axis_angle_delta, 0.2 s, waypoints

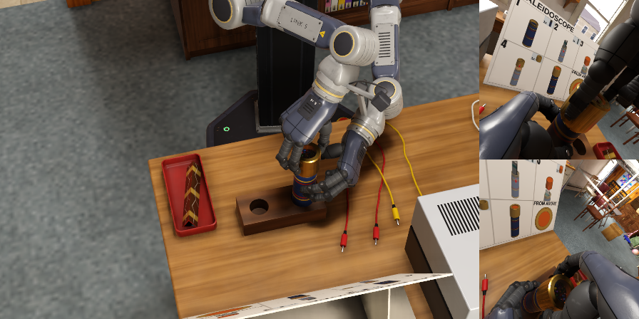R 580 -12 169, 0 0 -100, 58 -81 0, 50, tips 15 14 124, 25 79 125, 5 79 125, -10 42 56, -22 42 51. L 580 -14 97, 17 -91 -37, -98 -18 0, 35, tips 15 -21 124, 24 -71 126, 7 -72 125, -10 -43 56, -22 -42 51. Base. Camera 1470 -126 1311, -62 -1 -79, 4 100 -4

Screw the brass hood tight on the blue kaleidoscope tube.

right position: -0.1 -0.1 0.0; rotation: 0.00 0.00 1.00 25.7; gripper: 6.4; thumb: -0.1 -0.7 -0.1; index: 0.0 0.5 0.0; middle: 0.0 0.6 0.0; ring: 0.0 -0.2 0.5; little: 0.0 -0.1 0.3
left position: 0.0 0.1 0.0; rotation: 0.27 0.71 0.65 0.1; gripper: 2.1; thumb: 0.2 -3.5 -1.2; index: -0.2 1.6 -0.4; middle: -0.1 1.9 -0.8; ring: 0.0 0.1 0.0; little: 0.0 0.0 0.0
base: 0.0 0.0 0.0
